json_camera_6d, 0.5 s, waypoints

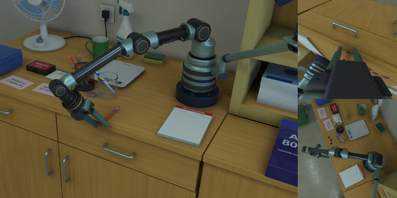R -171 90 1332, 48 53 70, -85 10 51, 36. Camera 754, 6 -87 -50
{"arm": {"position": [-0.171, 0.090, 1.332], "rotation": [-0.202, 0.842, -0.500, -0.853, 0.100, 0.512], "gripper": 0.036}}

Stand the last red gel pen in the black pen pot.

{"arm": {"position": [-0.171, 0.090, 1.332], "rotation": [-0.203, 0.841, -0.501, -0.853, 0.099, 0.513], "gripper": 0.000}}
